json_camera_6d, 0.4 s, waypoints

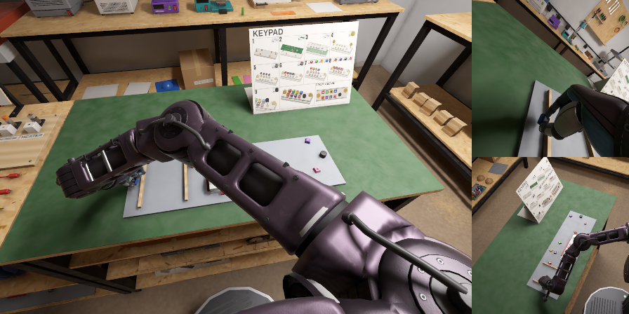R -301 66 612, 1 58 81, 19 -80 57, 5, tips 12 25 105, 13 49 105, 5 37 58, -8 34 52, -17 33 47. Base. Head -24 52. Camera 558, 0 -62 -78
{"arm": {"position": [-0.301, 0.066, 0.612], "rotation": [-0.981, -0.152, 0.117, 0.192, -0.801, 0.567], "gripper": 0.005, "thumb": [0.012, 0.025, 0.105], "index": [0.013, 0.049, 0.105], "middle": [0.005, 0.037, 0.058], "ring": [-0.008, 0.034, 0.052], "little": [-0.017, 0.033, 0.047]}, "base": [0.000, 0.000, 0.000], "head": [-0.412, 0.900]}

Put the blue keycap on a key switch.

{"arm": {"position": [-0.233, 0.046, 0.600], "rotation": [-0.981, 0.158, -0.117, -0.196, -0.801, 0.565], "gripper": 0.000, "thumb": [0.013, 0.034, 0.103], "index": [0.014, 0.041, 0.103], "middle": [0.005, 0.037, 0.055], "ring": [-0.008, 0.034, 0.049], "little": [-0.017, 0.033, 0.045]}, "base": [0.000, 0.000, 0.000], "head": [-0.410, 0.901]}
